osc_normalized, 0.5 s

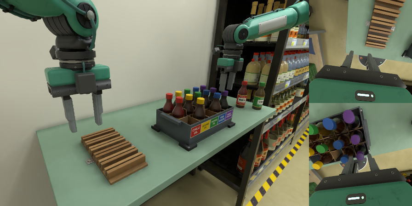R 407 -235 172, 0 1 -100, 0 -100 -1, 44. L 367 340 182, 0 0 -100, 8 -100 0, 44. Base. Camera 7 407 353, 77 -53 -35, -56 -83 2

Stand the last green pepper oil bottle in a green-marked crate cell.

[0.004, -0.579, 0.050, 0.000, 0.000, 0.000, 0.20, 0.000, 0.000, 0.000, 0.000, 0.000, 0.000, 0.20, 0.000, 0.000, 0.000]
